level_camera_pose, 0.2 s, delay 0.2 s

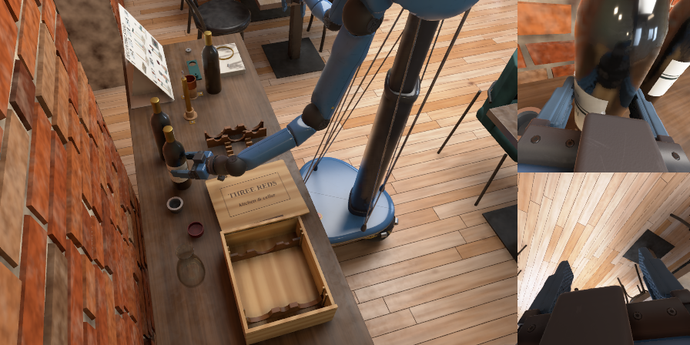R 173 1104 1856, 11 98 16, -84 1 54, 91. L -285 1145 920, -93 28 24, 25 0 97, 73. Base. Camera 1264, 0 79 61, 100 0 0
R543776714511598516416501554091 L429786480407528524525500597073 B500500500

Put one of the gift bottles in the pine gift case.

R544776714511598516416501554091 L429776480406526524525500597063
